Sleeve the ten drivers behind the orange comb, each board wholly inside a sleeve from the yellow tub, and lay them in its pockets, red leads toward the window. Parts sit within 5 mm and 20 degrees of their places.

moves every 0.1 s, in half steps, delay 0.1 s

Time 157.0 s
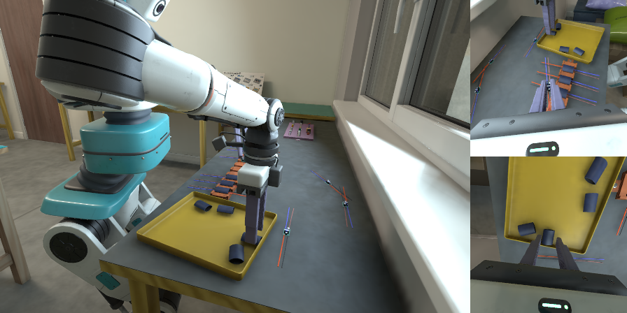C520 R514587369500600500536500593039e469497313 L509570450512572431402499483010e468512562

R498510500
hold
R500500500
R500500500500500500489
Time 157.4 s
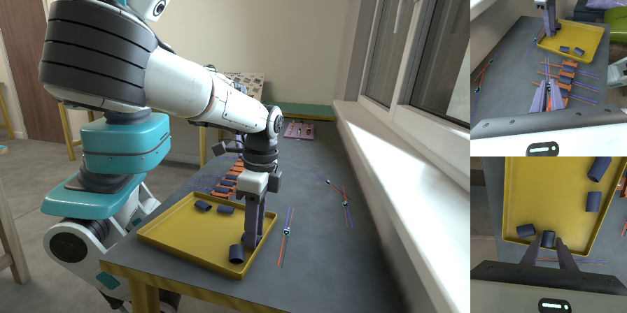C520 R513589369500600500537500593039e470497313 L509570449512572431402499483010e468512562

hold
R500500500
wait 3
R500500500500500500497
hold
hold
R500494500
R500484500e498488500
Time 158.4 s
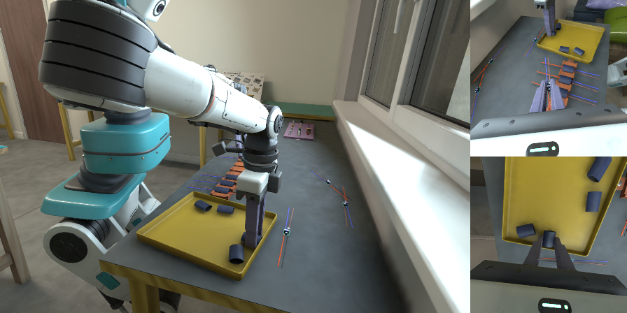C520 R513589369500600500537500593030e470497313 L509570450512572431402499483010e468512562

R500468500e494484498 L500500502
R500456504500502500500e492480498 L500502502
R501456516500510500500 L500502502
R502464534500522502500
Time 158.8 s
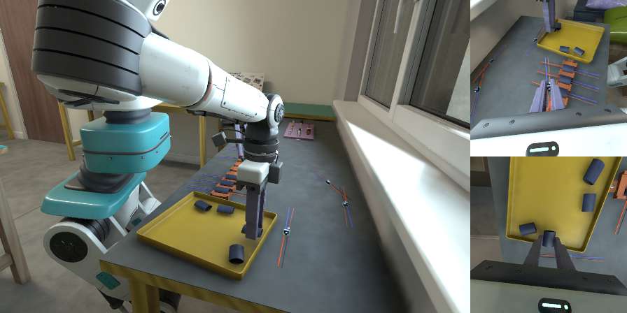C520 R514583369500600500538500593030e469494312 L509570450512572431402499483010e467512562

R503480564502542504500
R506492590504562506500
R507498608506576506500
R507500616508580504500e563486571
